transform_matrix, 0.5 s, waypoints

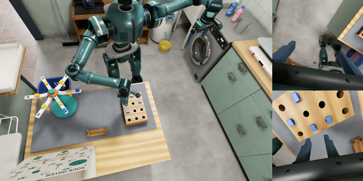R 474 -233 164, -1 0 -100, 85 -52 0, 34. L 415 301 463, 0 0 -100, 0 -100 0, 110. Base. Camera 847 -429 1070, -39 29 -87, 49 87 7
right matrix: 0.520 0.854 -0.006 0.474 0.854 -0.520 -0.002 -0.233 -0.004 -0.004 -1.000 0.164; gripper: 0.034
left matrix: 1.000 0.000 0.000 0.415 0.000 -1.000 0.001 0.301 0.000 -0.001 -1.000 0.463; gripper: 0.110
base: 0.000 0.000 0.000

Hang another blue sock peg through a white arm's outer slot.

right matrix: 0.285 0.959 0.001 0.499 0.959 -0.285 0.002 -0.117 0.003 0.000 -1.000 0.119
left matrix: 1.000 -0.001 -0.001 0.414 -0.001 -1.000 0.000 0.302 -0.001 0.000 -1.000 0.463
